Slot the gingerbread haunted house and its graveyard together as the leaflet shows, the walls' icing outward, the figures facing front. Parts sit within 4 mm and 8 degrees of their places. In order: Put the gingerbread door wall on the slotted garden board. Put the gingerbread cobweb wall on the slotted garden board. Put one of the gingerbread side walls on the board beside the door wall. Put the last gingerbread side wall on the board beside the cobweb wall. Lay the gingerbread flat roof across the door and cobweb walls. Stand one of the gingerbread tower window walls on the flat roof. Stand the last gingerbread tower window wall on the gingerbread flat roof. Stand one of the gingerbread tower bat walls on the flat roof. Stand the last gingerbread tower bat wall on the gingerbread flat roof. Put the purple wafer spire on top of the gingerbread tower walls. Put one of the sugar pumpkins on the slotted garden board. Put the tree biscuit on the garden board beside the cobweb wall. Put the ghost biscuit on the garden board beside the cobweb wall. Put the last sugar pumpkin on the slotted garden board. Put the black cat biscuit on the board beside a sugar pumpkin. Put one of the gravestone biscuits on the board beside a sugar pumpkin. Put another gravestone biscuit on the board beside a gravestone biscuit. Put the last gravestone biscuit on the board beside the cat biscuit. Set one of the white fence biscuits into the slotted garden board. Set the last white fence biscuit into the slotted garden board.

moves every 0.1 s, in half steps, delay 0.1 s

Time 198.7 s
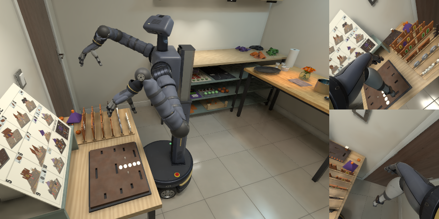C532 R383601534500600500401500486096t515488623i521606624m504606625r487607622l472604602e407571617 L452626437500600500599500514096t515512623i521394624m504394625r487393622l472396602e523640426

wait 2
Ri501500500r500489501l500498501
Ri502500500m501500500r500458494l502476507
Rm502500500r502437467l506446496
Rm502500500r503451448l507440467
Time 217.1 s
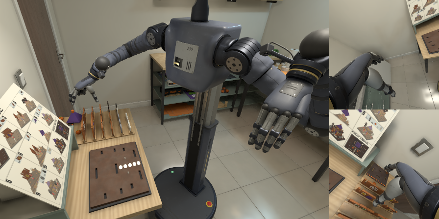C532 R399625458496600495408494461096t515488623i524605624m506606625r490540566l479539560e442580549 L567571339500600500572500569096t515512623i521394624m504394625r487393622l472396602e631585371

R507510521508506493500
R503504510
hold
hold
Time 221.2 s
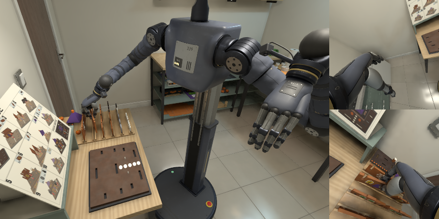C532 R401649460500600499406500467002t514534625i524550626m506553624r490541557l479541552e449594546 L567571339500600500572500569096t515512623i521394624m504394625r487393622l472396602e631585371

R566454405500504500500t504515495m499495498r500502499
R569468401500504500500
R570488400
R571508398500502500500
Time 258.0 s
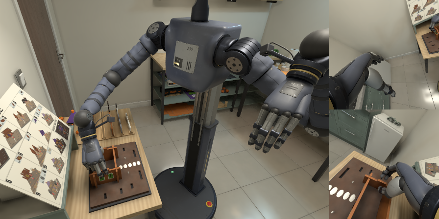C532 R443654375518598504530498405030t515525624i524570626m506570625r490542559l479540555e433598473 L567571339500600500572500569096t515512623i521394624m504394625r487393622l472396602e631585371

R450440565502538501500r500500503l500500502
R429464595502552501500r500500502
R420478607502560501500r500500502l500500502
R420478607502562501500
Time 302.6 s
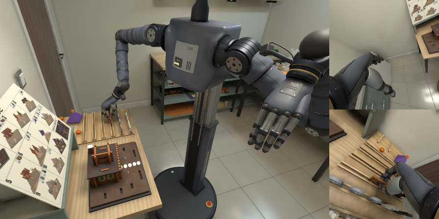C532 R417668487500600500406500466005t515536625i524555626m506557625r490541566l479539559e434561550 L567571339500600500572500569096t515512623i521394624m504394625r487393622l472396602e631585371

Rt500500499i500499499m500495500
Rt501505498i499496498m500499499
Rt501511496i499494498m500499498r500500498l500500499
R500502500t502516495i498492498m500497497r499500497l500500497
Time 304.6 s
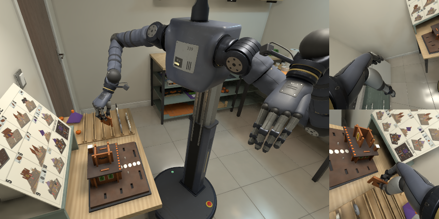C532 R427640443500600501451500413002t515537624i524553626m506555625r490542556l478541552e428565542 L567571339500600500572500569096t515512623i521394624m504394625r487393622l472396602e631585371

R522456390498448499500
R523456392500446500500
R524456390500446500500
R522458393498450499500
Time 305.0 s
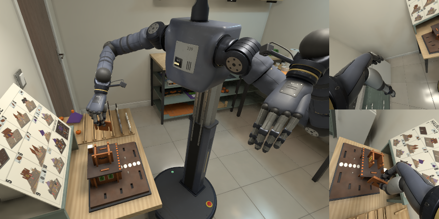C532 R432631419500600501489501401002t515537624i524553626m506555625r490542556l478541552e421573525 L567571339500600500572500569096t515512623i521394624m504394625r487393622l472396602e631585371

R520462399498452499500e475502395
R518472415499460502500
R514490440499470502500
R509508466498482499500
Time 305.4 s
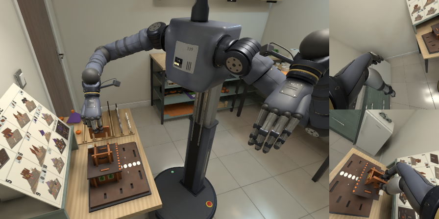C532 R436624399500600500522500402002t515537624i524553626m506555625r490542556l478541552e416575502 L567571339500600500572500569096t515512623i521394624m504394625r487393622l472396602e631585371

R503520487
R500520500
R500510503
hold
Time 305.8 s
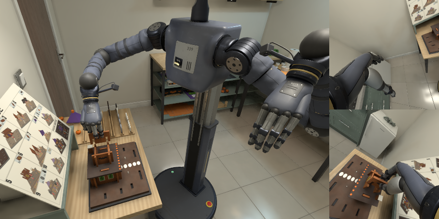C532 R436627396500600500527500404002t515537624i524553626m506555625r490542556l478541552e416577497 L567571339500600500572500569096t515512623i521394624m504394625r487393622l472396602e631585371

hold
hold
R500502500
R499508502495502496500
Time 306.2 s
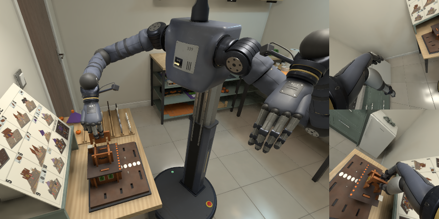C532 R437627396500600500527500404002t515537624i524553626m506555625r490542556l478541552e417577497 L567571339500600500572500569096t515512623i521394624m504394625r487393622l472396602e631585371

R499512502494504495500
R499512502494504495500
R499510502495504496500
R499510502498502499500
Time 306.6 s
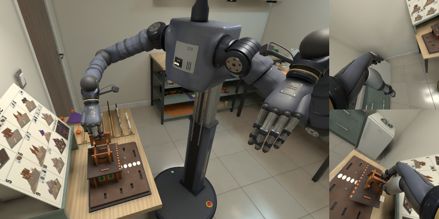C532 R437630396504600495524495403002t515537624i524553626m506555625r490542556l478541552e417579500 L567571339500600500572500569096t515512623i521394624m504394625r487393622l472396602e631585371

R500510500
R501512498
R500512500
R500510500
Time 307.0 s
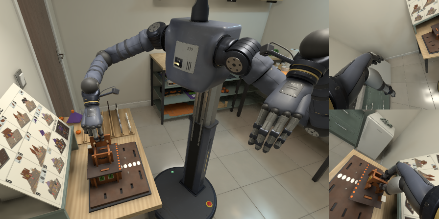C532 R437633396504600495524494403002t515537624i524553626m506555625r490542556l478541552e418580500 L567571339500600500572500569096t515512623i521394624m504394625r487393622l472396602e631585371

R500512500
R500512500
R499512502
R500510500
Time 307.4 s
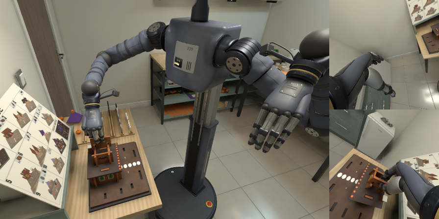C532 R437635396504600495524495403002t515537624i524553626m506555625r490542556l478541552e418581499 L567571339500600500572500569096t515512623i521394624m504394625r487393622l472396602e631585371

R502510501
R502510501
R500512500
R500512500t503513496i497491496m500494497r499501499l500501499
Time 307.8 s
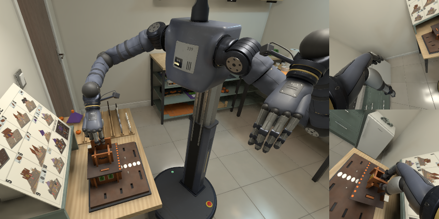C532 R437638396504600495524495403002t515537624i524553626m506555625r490542556l478541552e419582499 L567571339500600500572500569096t515512623i521394624m504394625r487393622l472396602e631585371

R500512500
R500512500
R500510500
R500510500
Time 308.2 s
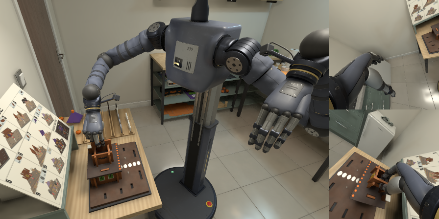C532 R437640396504600495524495403002t515537624i523553626m507555625r490543555l478542551e419583499 L567571339500600500572500569096t515512623i521394624m504394625r487393622l472396602e631585371

R500510500
R502512501
R500512500
R499512502
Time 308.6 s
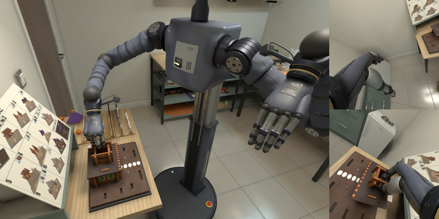C532 R437643396504600495524495403002t515537624i523553626m507555625r490543555l478542551e420584499 L567571339500600500572500569096t515512623i521394624m504394625r487393622l472396602e631585371

R499510502
R500510500
R500510500
R500506500t504514496i499492497
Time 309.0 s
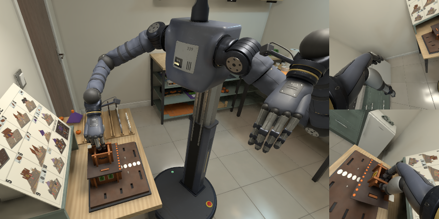C532 R437645396504600495524495403002t515537624i523553626m507555625r490543555l478542551e420585499 L567571339500600500572500569096t515512623i521394624m504394625r487393622l472396602e631585371

hold
hold
R500504500t502508498i498496499m499497499
Rt500501500i499500500m500499500
Rt500498500i499501500m500501500
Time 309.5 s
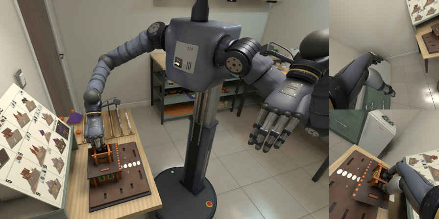C532 R437645395504600495524494403003t515537625i524554626m506555625r490543555l478542551e420585499 L567571339500600500572500569096t515512623i521394624m504394625r487393622l472396602e631585371

R499502502t500497500i500502500m500503500
R499498502t500497500i500504500m500504500
R500490500t500494500i500510500m500507500r500499502l500499501
R500476500t500490499i500513499m500511500r500499504l500498504
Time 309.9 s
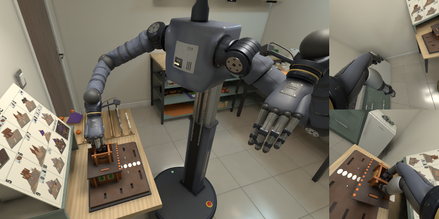C532 R437645396504600495524495403010t515533625i524557626m507559625r490543555l478542551e420585499 L567571339500600500572500569096t515512623i521394624m504394625r487393622l472396602e631585371

R498460503t500492499i500511499r500498507l501497504
R484444521500508500500l501499505
R465440541500520500500i500502500
R441466570502532501500r500500502l500500503e496460578
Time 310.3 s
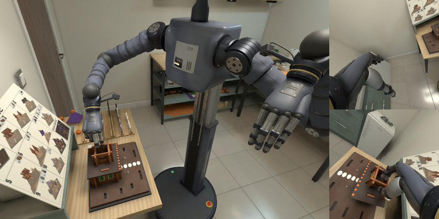C532 R435637397504600495522495403030t515525624i524569625m507569625r490540562l478539555e419582502 L567571339500600500572500569096t515512623i521394624m504394625r487393622l472396602e631585371

R425500594503540500500r500500502e506462593
R418520603503544500500r500500502l501500502e515466598
R416524602502544501500r500500502
R417524600502544501500
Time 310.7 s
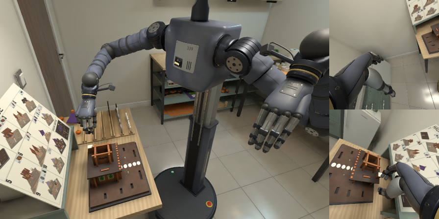C532 R418635418502600496489496401031t515524624i524570625m507569625r490540565l479539559e421572525 L567571339500600500572500569096t515512623i521394624m504394625r487393622l472396602e631585371

R417522600503546500500
R417522600503546500500
R417524600502544501500
R414524601502544501500
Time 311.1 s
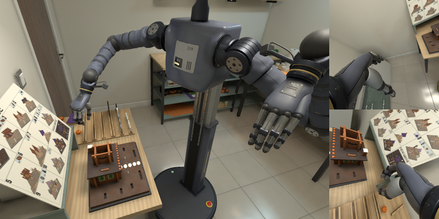C532 R402640437501600497460497408031t515524624i524570625m507569625r490540566l479539559e425566536 L567571339500600500572500569096t515512623i521394624m504394625r487393622l472396602e631585371

R414524601503546500500
R414522601503546500500
R417524600504544501500
R417524600503544500500
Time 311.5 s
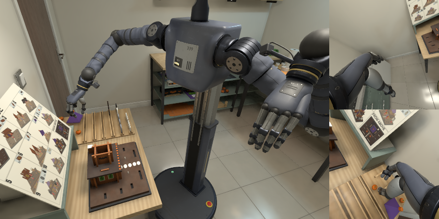C532 R383645459500600498432498427031t515524624i524570625m507569625r490540566l479539559e429560544 L567571339500600500572500569096t515512623i521394624m504394625r487393622l472396602e631585371

R416522599503544500500
R422520594503542500500
R431522583502538501500
R452522559502526501500
